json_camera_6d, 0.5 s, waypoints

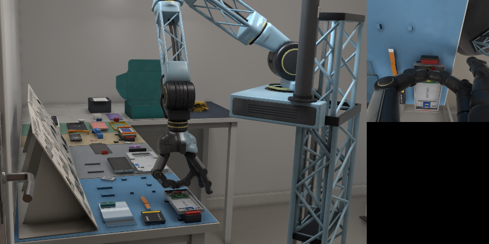R -23 195 1434, -3 98 20, 95 -3 30, 0, tips 0 -11 157, 30 94 176, 0 7 159, -30 95 176. Base. Camera 1336, 3 -98 -21
{"arm": {"position": [-0.023, 0.195, 1.434], "rotation": [-0.300, -0.201, 0.933, 0.953, -0.029, 0.300], "gripper": 0.000, "thumb": [0.000, -0.011, 0.157], "index": [0.030, 0.094, 0.176], "middle": [0.000, 0.007, 0.159], "ring": [-0.030, 0.095, 0.176]}, "base": [0.000, 0.000, 0.000]}

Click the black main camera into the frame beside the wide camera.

{"arm": {"position": [-0.033, 0.165, 1.455], "rotation": [-0.267, -0.203, 0.942, 0.963, -0.024, 0.268], "gripper": 0.007, "thumb": [0.000, -0.020, 0.157], "index": [0.030, 0.112, 0.167], "middle": [0.000, 0.016, 0.159], "ring": [-0.030, 0.118, 0.162]}, "base": [0.000, 0.000, 0.000]}
